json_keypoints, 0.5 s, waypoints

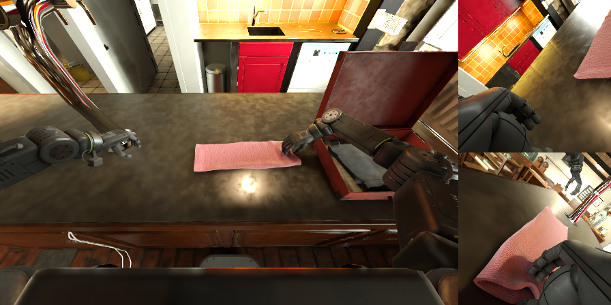R 545 -272 20, -2 14 -99, -11 98 14, 33, tips 13 17 105, 18 63 106, 3 61 106, -11 61 103, -24 65 92. L 468 341 134, 16 -7 -98, -90 41 -17, 32, tips 13 -17 105, 17 -62 105, 3 -62 105, -10 -62 102, -23 -64 92. Base. Head 0 52. Camera 129 0 555, 61 0 -79, 0 -100 0
{"right": {"points": [546.9, -289.4, 139.2, 547.8, -298.0, 16.6, 542.0, -246.2, 24.2], "thumb": [12.6, 16.8, 104.6], "index": [18.3, 62.9, 106.0], "middle": [3.4, 61.1, 105.8], "ring": [-10.8, 61.5, 102.7], "little": [-24.4, 65.2, 92.3]}, "left": {"points": [448.7, 349.3, 252.0, 444.5, 352.0, 129.2, 491.5, 330.6, 138.3], "thumb": [12.7, -16.8, 104.6], "index": [17.5, -61.7, 105.2], "middle": [3.4, -61.9, 105.0], "ring": [-10.2, -61.7, 102.2], "little": [-23.1, -63.9, 91.7]}, "base": [0.0, 0.0, 0.000], "head": [0.001, 0.906]}

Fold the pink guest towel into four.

{"right": {"points": [545.2, -267.7, 169.4, 547.6, -294.6, 48.3, 540.7, -232.2, 50.6], "thumb": [12.6, 11.8, 104.6], "index": [17.6, 67.3, 105.1], "middle": [3.3, 66.7, 105.5], "ring": [-10.8, 67.5, 101.7], "little": [-23.4, 69.2, 91.3]}, "left": {"points": [448.4, 350.1, 251.6, 444.3, 352.7, 128.9, 491.2, 331.4, 138.0], "thumb": [12.7, -15.9, 104.8], "index": [17.6, -61.9, 105.2], "middle": [3.4, -62.4, 105.2], "little": [-23.6, -63.7, 92.2]}, "base": [0.1, 0.1, 0.000]}
